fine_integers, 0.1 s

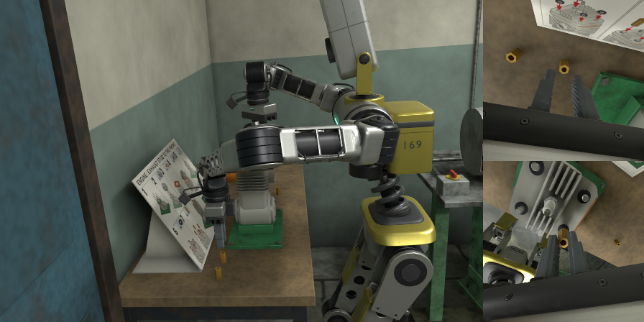R 330 -76 273, 0 0 -100, 67 -74 0, 13. L 439 149 67, 0 0 -100, 0 -100 0, 25. Base. Camera 234 1195 616, 12 -95 -30, -99 -10 -8
32999,-7596,27296,-29281,-11340,55,1309,43853,14941,6709,31413,-18,-58,2461,0,0,0

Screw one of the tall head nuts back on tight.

32998,-7598,26726,-29278,-11339,52,680,43848,14942,6710,31419,-8,-46,2461,-10,0,0
